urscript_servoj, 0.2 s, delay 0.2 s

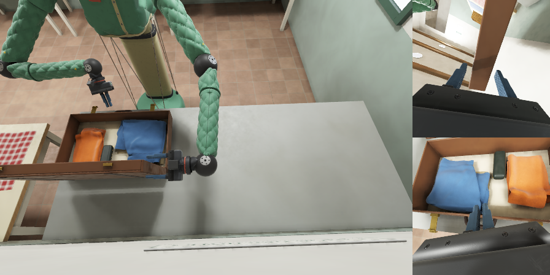R joints 45 44 -81 136 12 -83 72, 563 -55 990, 63 18 -75, 27 -96 0, 8. L joints 61 32 -43 48 142 -85 106, 1010 291 1205, 1 -100 0, 98 1 -21, 63. Torso joints 857. Base. Camera 1229 510 1894, -44 -1 -90, 2 100 -2
servoj([0.7897, 0.7620, -1.4112, 2.3760, 0.2103, -1.4516, 1.2572]) # right
rq_move(238) # right
servoj([1.0682, 0.5607, -0.7586, 0.8405, 2.4738, -1.4826, 1.8424]) # left
rq_move(110) # left
set_torso([0.857])
set_base([0.000, 0.000, 0.0000])

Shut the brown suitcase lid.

servoj([0.6979, 0.7737, -1.4972, 2.3720, -0.1325, -1.3169, 1.3008]) # right
rq_move(255) # right
servoj([1.0663, 0.5524, -0.7580, 0.8518, 2.4688, -1.4675, 1.8494]) # left
rq_move(117) # left
set_torso([0.856])
set_base([0.000, 0.000, -0.0005])
